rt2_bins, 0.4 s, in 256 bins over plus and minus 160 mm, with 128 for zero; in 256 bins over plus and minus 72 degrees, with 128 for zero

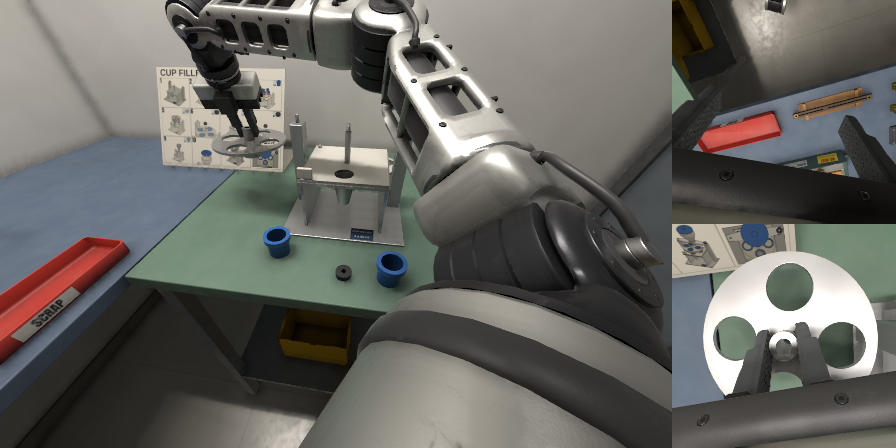R 592 -362 171, 25 -33 -91, -79 -61 1, 23. L 288 184 357, 0 0 -100, 0 100 0, 110. Base. Head -51 40. Camera 93 -67 340, 48 -60 -64, -78 -62 0

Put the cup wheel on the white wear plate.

0 109 123 193 128 128 146 253 128 128 128 128 128 128 0 128 128 128 128 128
